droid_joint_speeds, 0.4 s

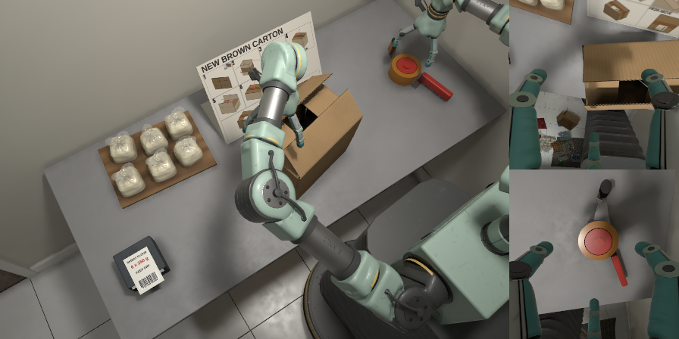R joints 104 50 -114 58 -106 100 -69, 576 -487 172, 1 1 -100, -73 -68 -1, 130, tips 0 -73 147, 63 37 147, -63 37 147. L joints 120 24 -104 77 -104 118 -43, 544 147 354, 0 1 -100, 60 -80 -1, 142, tips 0 82 147, 71 -41 146, -71 -41 147. Torso joints 360. Base. Camera 155 504 1252, 32 -24 -92, -59 -81 0

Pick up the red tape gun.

[-0.03, -0.02, 0.00, -0.05, 0.02, 0.00, -0.07, 0.08, 0.000, 0.000, 0.000, 0.000, 0.000, 0.000, 0.000, 0.000, 0.000, 0.00, 0.00, 0.00, 0.00, 0.00, 0.00, 0.00, 0.00, 0.000, 0.000, 0.000, 0.000, 0.000, 0.000, 0.000, 0.000, 0.000, 0.000, 0.000, 0.000, 0.000]
